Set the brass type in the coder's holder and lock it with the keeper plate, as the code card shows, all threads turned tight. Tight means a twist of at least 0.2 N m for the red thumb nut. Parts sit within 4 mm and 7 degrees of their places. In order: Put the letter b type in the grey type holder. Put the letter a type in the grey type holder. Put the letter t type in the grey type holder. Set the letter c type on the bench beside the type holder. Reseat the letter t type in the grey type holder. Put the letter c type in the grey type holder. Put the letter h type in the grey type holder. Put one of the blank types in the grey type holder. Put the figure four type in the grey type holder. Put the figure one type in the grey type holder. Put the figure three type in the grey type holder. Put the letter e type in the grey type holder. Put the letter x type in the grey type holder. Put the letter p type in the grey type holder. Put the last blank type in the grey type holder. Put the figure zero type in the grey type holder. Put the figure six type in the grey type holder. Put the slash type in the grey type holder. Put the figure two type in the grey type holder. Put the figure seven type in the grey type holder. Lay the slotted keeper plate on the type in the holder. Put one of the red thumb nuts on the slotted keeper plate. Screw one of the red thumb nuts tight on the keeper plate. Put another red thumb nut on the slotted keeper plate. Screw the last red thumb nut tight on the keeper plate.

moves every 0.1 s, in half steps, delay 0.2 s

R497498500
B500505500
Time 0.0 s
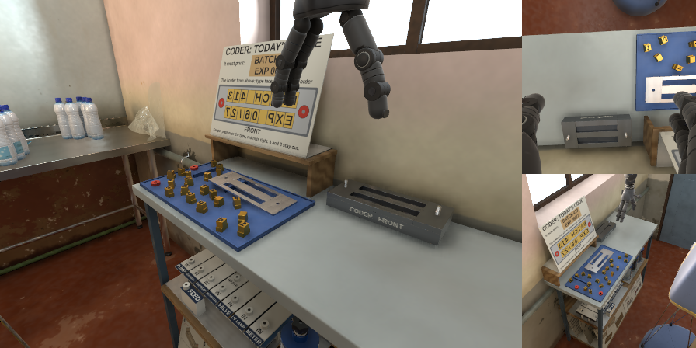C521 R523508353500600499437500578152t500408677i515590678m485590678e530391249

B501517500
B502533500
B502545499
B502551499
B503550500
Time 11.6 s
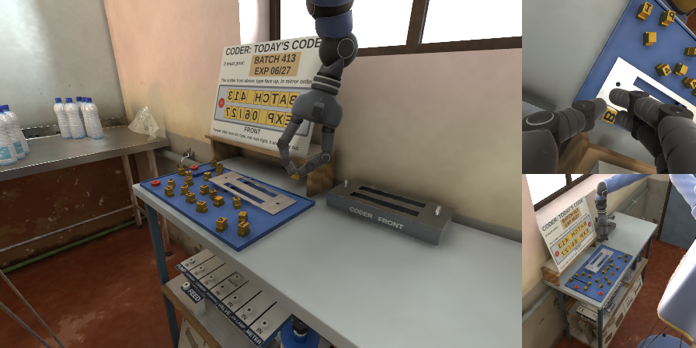C521 R519551392471596495408474529006t500486675i515509676m485519678e527426291

R573498457504582498500
R574496460504580498500
R575496461504576498500
R577496462502572497500e492528430
R575496468502568497500e492518447
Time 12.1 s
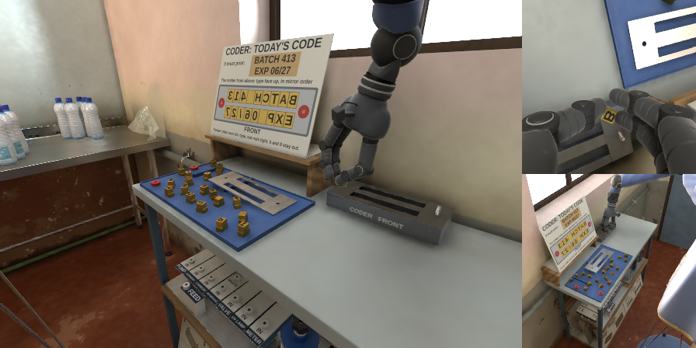C521 R542551381479595521462472588005t500486676i515509676m485518678e529437260

R576496474502562497500
R579496480501552496500
R581496490500540497500
R577496509500522497500
R568498522e511502545
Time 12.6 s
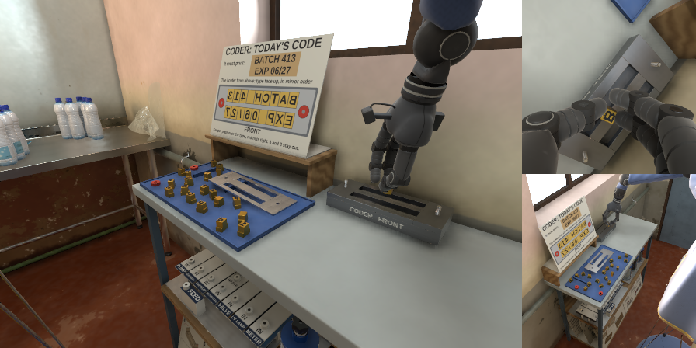C521 R561551373495595530514471595005t500486676i515509676m485518678e527443248

R550498524e510498544
R530500517e506500532
R513500507501500498500
hold
R499496502
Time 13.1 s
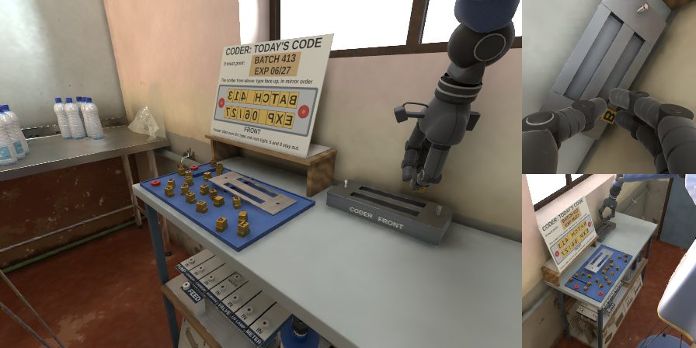C521 R580552376500595530527471592005t500486676i515509676m485518678e529443256

hold
R496498502500500497500
R492510501501502496500
R487522501502502494500
R488528499503502492500t500505499i500499500m500489496
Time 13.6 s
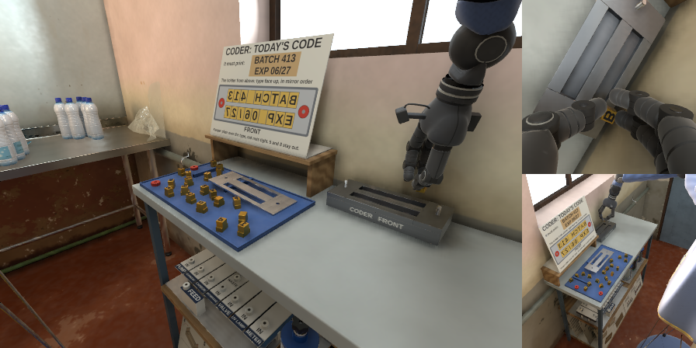C521 R581552377501595530527471592005t500486676i515509676m485518678e529443256

R493524500504502491500
R496512499
hold
hold
Rt500507498i500499500
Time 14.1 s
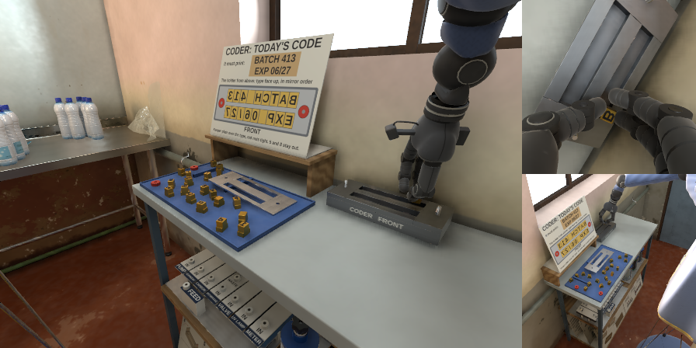C521 R580558377507594532526467591006t500485676i515509676m485518678e529447253

hold
hold
hold
R498494499t500505498i500501501m500491497
Rt500504498i500502501m500492497
Rm500493498
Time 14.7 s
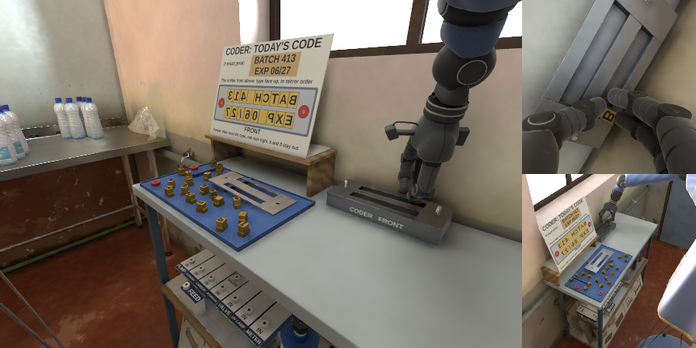C521 R579558377507594533526467591005t500485677i515508676m485518678e529447253

Rt500503499i500502501m500494498
Ri500502500
R500498497502500501500t500505498i500501500m500492497
R505500494502498504500i500499500
R506504492t500506498i500499500
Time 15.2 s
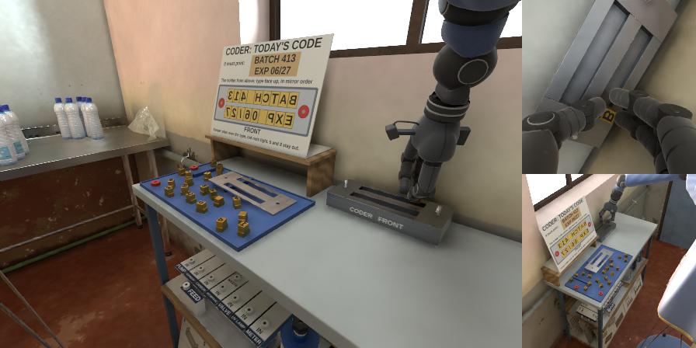C521 R580558376507594532526467591007t500485677i515510677m485518678e529447252

R502506497500498503500t500507497i500498499m500491497
R498504499
R497500498
R497498498496500502500t500506498
R497500500494500505500t500507498i500499500m500490497
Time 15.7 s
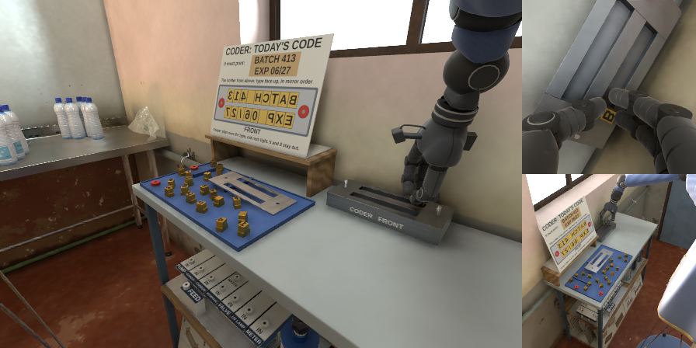C521 R581560375504594533526467591005t500485677i515509676m485518678e529448252

R501500506491502509500
R504502505487502511500t500507497e509490556
R503498502490502507500t500506498m500491497
R500498503495504504500t500503499i500502501m500492497
R498498499t500502499i500503501m500493497
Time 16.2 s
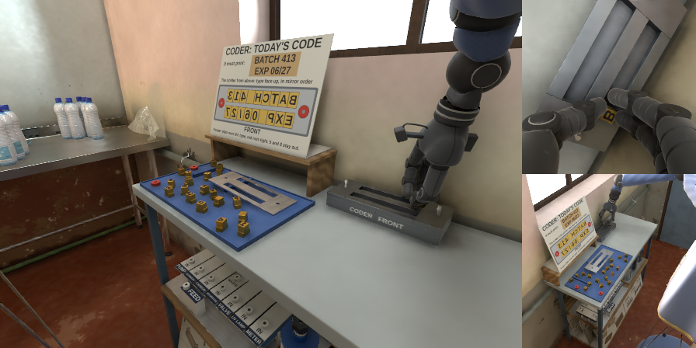C521 R581561375499596528529474592004t500486677i515508676m485518679e530447259

Rt500501499i500504501m500494498
Ri500503501m500495498
Rt500502499m500494498
Rt500505498i500498499m500492497
Rt500503500i500499500m500496499
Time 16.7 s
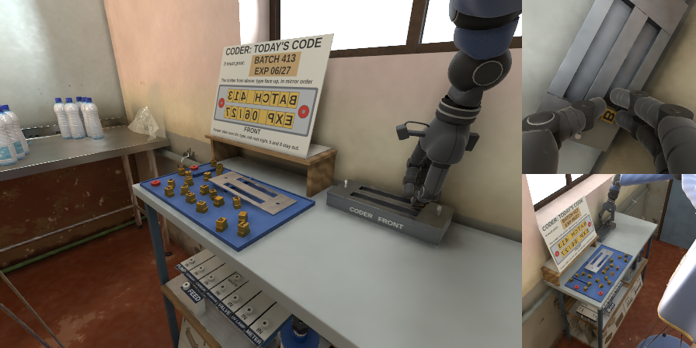C521 R582561375498597526531476592007t500485676i515511677m485518679e531446262

Rt500500501m500501500
Rt500498500i500502500m500502500
Rt500496500i500504500m500503500
Ri500504500
Rm500499500
Rt500497500
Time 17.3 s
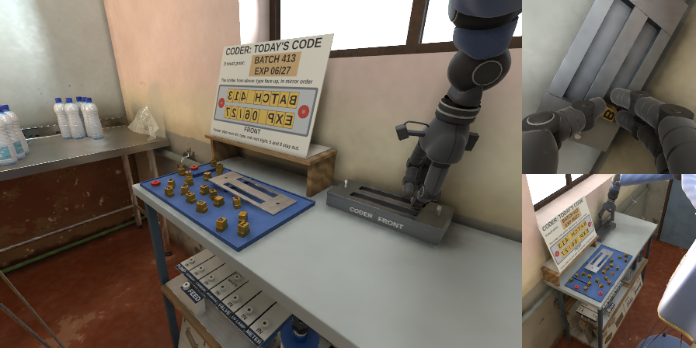C521 R582561375498597525531476592009t500485676i515512677m485520679e531446262

Rt500497500m500498500
R494486501500498500500t500497501
R492464501500496500500t500497501
R467456508500482500500i500502500
R424470519499462502500i500503501e499482512
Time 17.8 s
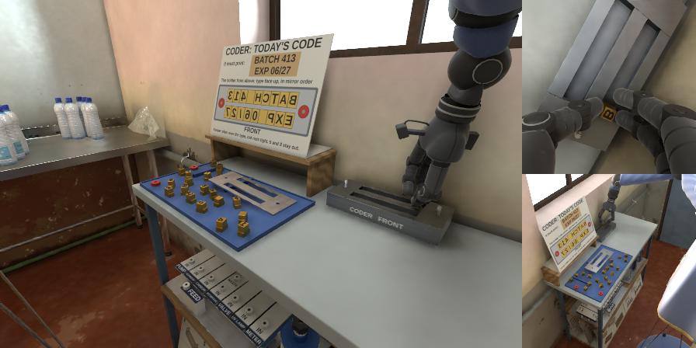C521 R581560376497597526530476592014t500481676i515514677m485519679e531446262

R390488529498444503500t500499500i500505501m500501500e500476524
R375496533498432503500t500499500
R372496533496424505500m500501499
R369498531495418506500m500500499
R366498534495414506500e500470584
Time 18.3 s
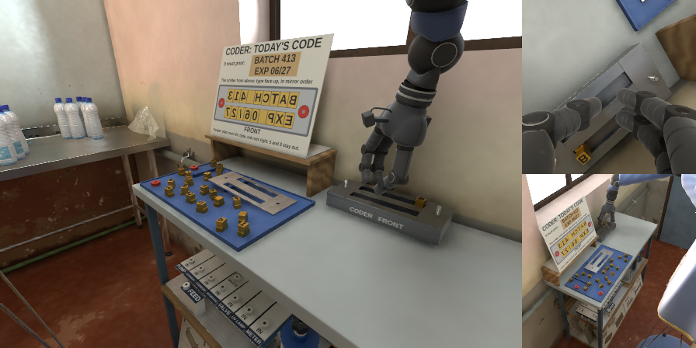C521 R558555381486597521487477597018t500479677i515519678m485520679e530440264

R368498535496410505500e496462601
R368496535495406504500e490454616
R365498536493404503500e483454629
R365498536492404501500e475454640
R364498534492406501500e467454641
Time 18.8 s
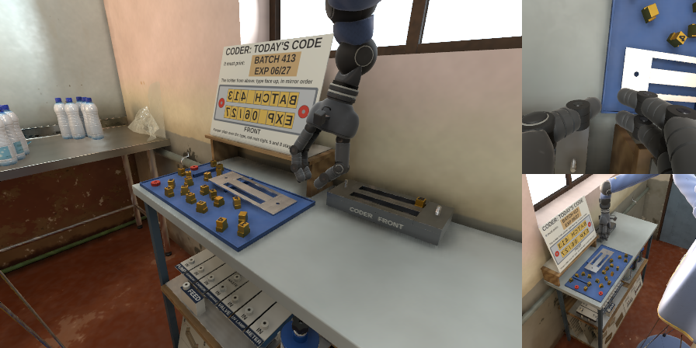C521 R527555388474596502427479565018t500479677i515519678m485520678e529430285

R364498534493408500500e457456644
R364496534494410498500e448456643
R369498531494414498500e441462640
R378498528495418496500e437466627
R394504524495424496500e437472615
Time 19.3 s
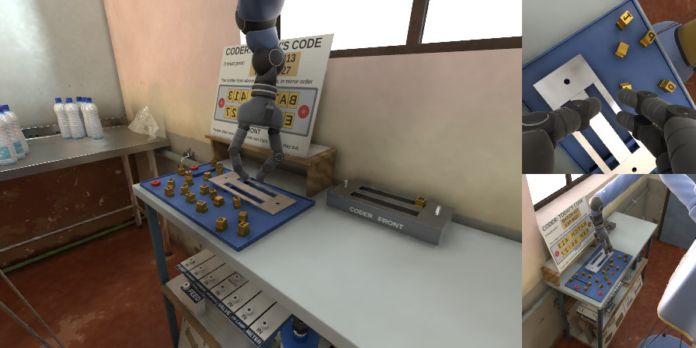C521 R488555397486596475404481481018t500479677i515520678m485520678e519417321

R411514520497430498500e440480600
R439524513498442499500
R468528507498456499500
R489524502498474499500
R494512501500490500500
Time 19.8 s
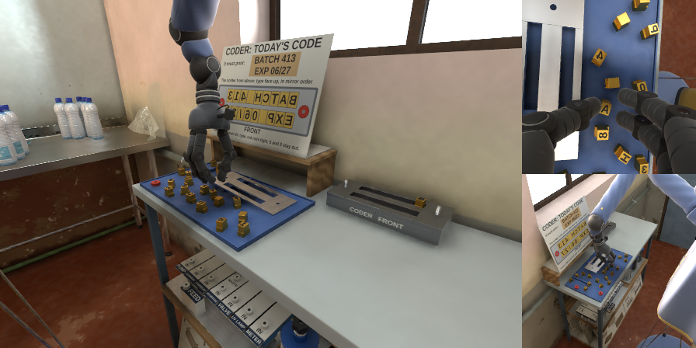C521 R467559402507595470433482428018t500479677i515520678m485520678e502409350

hold
hold
hold
R500510500501500498500
R500522500501498498500
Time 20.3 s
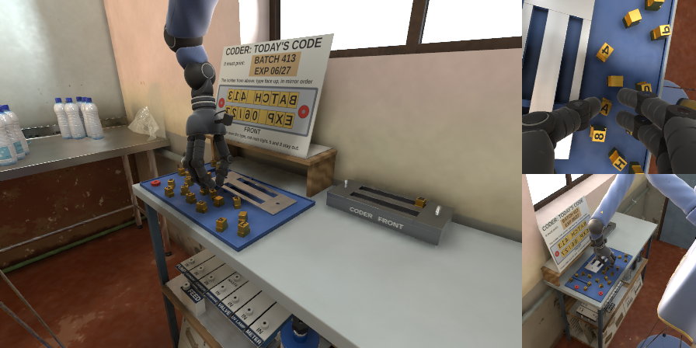C521 R466561402510595470439482423018t500479677i515520678m485520678e500411354

R500524500
R499518502
R497512500
R496508499t500505500i500496500m500496500
R497504500i500495500
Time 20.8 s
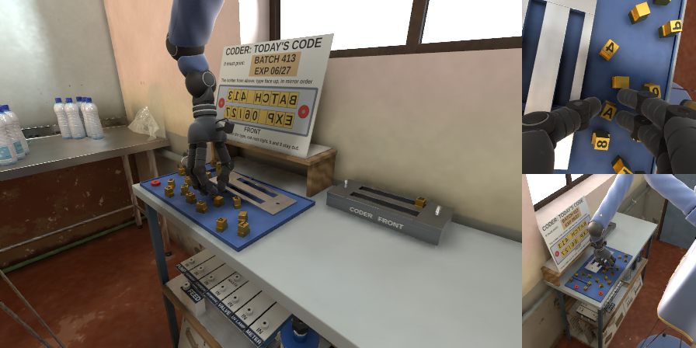C521 R467567402510595470440482422018t500479677i515520678m485520678e501414355

Rt500505500i500495500m500496500
Rt500501500i500499500m500499500
Rt500504498i500498499m500497499
Rt500507497i500496498m500495498
R498494499m500494498
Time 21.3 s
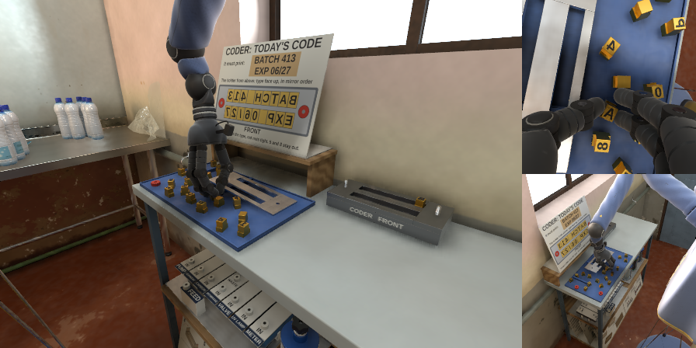C521 R467568402510595471440482422010t500483677i515515678m485517678e501415356

R497472500t500506498i500496499
R504452498500502500500i500497499m500493498e498468479
R540454482500516500500t500506498e518472451
R582470466500532500500m500492498e542490422
R613486453499544502500t500506498i500499500m500491497e557508405
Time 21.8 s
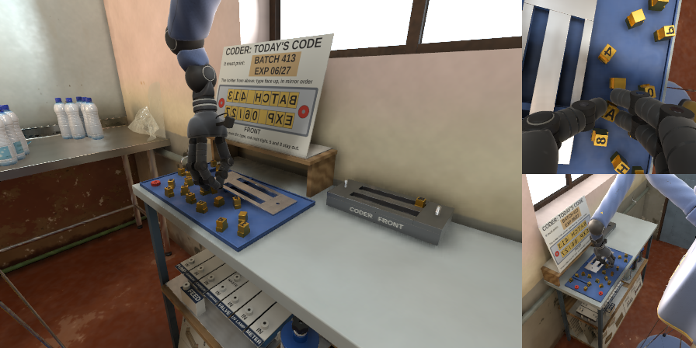C521 R468561402510595471439483423005t500486676i515510676m485517678e501412353

R624494449500552500500i500498500e557520401
R626496448500558500500t500506498e554524398
R625496447498560499500e548528404
R624496449498560499500e543530407
R621496449501560498500e537532415
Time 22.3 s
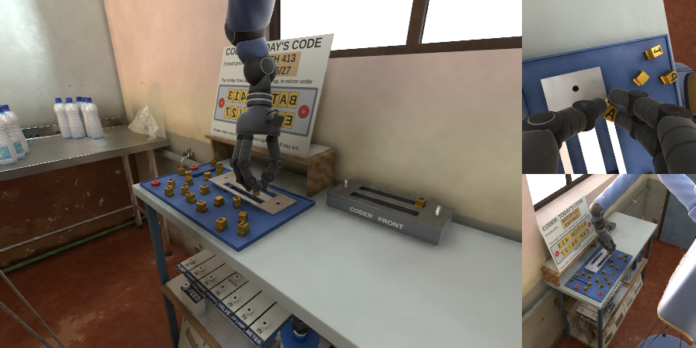C521 R499559389495595469411482458004t500486676i515508676m485517678e514412329

R611500452501556498500t500505498i500501500m500492497e531532424
R599506456498548499500t500504499m500493498e525534442
R566526471498536499500t500503499i500502501e521542468
R534542487500524497500e517544487
R510544497m500494498e510536503
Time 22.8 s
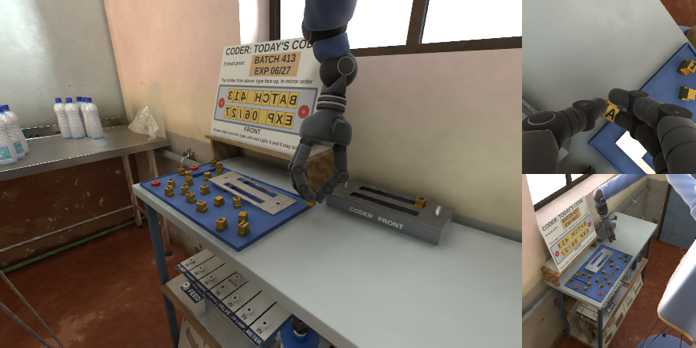C521 R526560378481595474402481503004t500486676i515508676m485517678e523420307

R500532500t500503499i500502501
R494516501t500502499m500495498
Rt500501499i500502500
Rt500501500m500496499
Rt500502499i500501500m500496498
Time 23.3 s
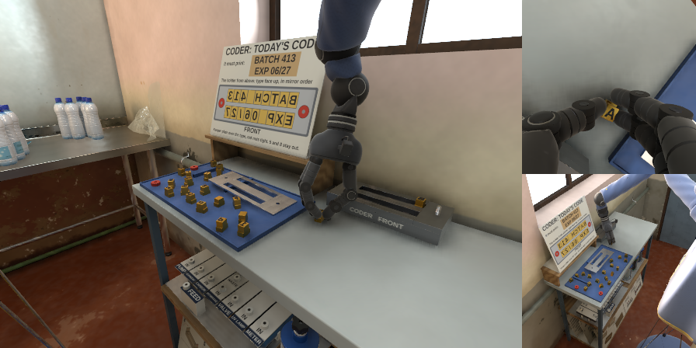C521 R531570376479595476402482513006t500486677i515511677m485517678e526427305

Rt500505498i500499500m500494498
Rt500508497i500497499m500492497
R499496502t500509497i500496499
Rm500491497
Rt500507497m500492497
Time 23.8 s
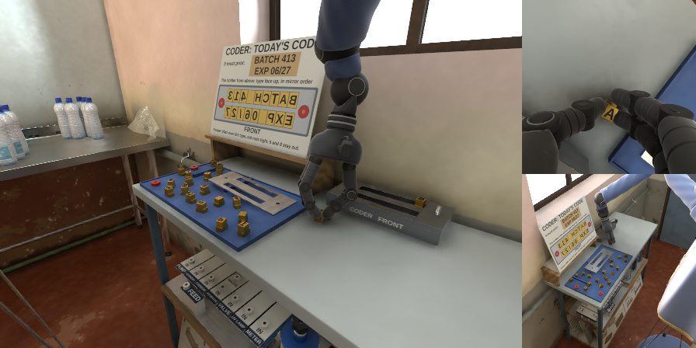C521 R531570376480595476402482513006t500485676i515511677m485516678e526427305

Rt500504498i500501500m500493497
Rt500503499i500503501m500494498
Rt500501499m500495498
Rt500501499i500501500m500497499
Rt500501499i500498499m500500501
